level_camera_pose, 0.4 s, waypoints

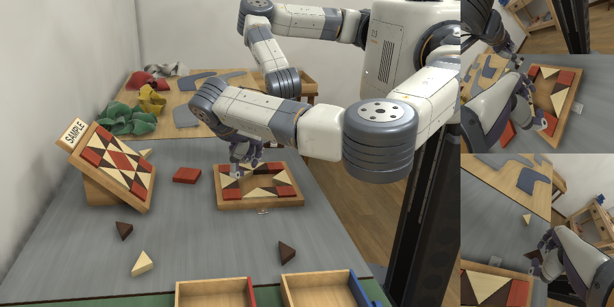R 118 423 957, 1 100 1, 10 -1 99, 13, tips 17 27 107, 18 66 108, 6 44 65, -10 41 58, -22 41 53. L 38 415 770, 2 100 -3, -56 -1 -83, 26, tips 16 -18 106, 17 -75 108, 6 -43 74, -10 -40 66, -21 -39 59. Camera 475, 0 43 90, 100 0 0
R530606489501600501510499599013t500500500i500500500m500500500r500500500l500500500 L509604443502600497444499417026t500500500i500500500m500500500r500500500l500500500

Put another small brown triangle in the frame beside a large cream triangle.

R528606469501600500442500581000t500506497i501494497m500501498r500501498l500501498 L491604432501600499518499402026l500500499
